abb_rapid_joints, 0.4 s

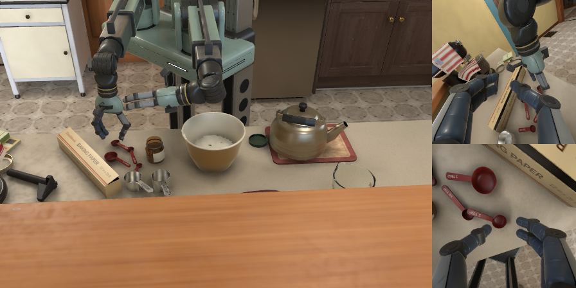R joints -40 88 143 -1 -83 104, 501 198 38, 7 3 -100, 44 -90 0, 41, tips 0 -30 145, 12 29 147, -12 29 146. L joints 47 87 61 72 -102 -44, 506 326 211, 52 -80 -28, -76 -29 -58, 20, tips 0 19 145, 12 -18 147, -12 -18 147. Torso joints 693. Camera 1155 1197 895, -60 -51 -61, -65 76 1
T_ROB_R: MoveAbsJ [-39.7,87.8,142.9,-1.3,-83.5,103.7], vmax, fine, tool0;
T_ROB_R: g_MoveTo 41.4;
T_ROB_R: Set_thumb [0.0,-29.8,145.4];
T_ROB_R: Set_index [11.5,28.7,147.0];
T_ROB_R: Set_middle [-11.5,28.7,146.4];
T_ROB_L: MoveAbsJ [46.9,87.4,61.1,72.4,-102.4,-44.1], vmax, fine, tool0;
T_ROB_L: g_MoveTo 19.8;
T_ROB_L: Set_thumb [0.0,19.0,145.3];
T_ROB_L: Set_index [11.5,-17.7,146.7];
T_ROB_L: Set_middle [-11.5,-18.1,146.8];
Set_torso [693.2];

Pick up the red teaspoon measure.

T_ROB_R: MoveAbsJ [-39.5,88.2,154.3,-0.1,-85.6,71.5], vmax, fine, tool0;
T_ROB_R: g_MoveTo 42.1;
T_ROB_R: Set_thumb [0.0,-30.3,145.0];
T_ROB_R: Set_index [11.5,29.4,146.7];
T_ROB_R: Set_middle [-11.5,29.3,146.3];
T_ROB_L: g_MoveTo 20.4;
T_ROB_L: Set_thumb [0.0,19.3,145.3];
T_ROB_L: Set_index [11.5,-18.0,146.8];
T_ROB_L: Set_middle [-11.5,-18.4,147.0];
